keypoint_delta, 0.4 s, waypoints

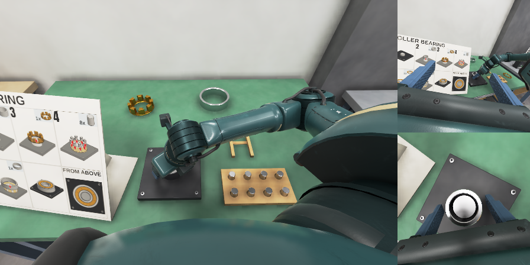R -80 455 289, -28 91 31, 75 0 66, 84. L -405 187 -24, 41 7 91, 91 -3 -41, 110. Base. Head -31 48. Camera 497, 0 74 67, 100 0 0

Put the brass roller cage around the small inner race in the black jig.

R494441530481501483520501516 B500500500 E501499
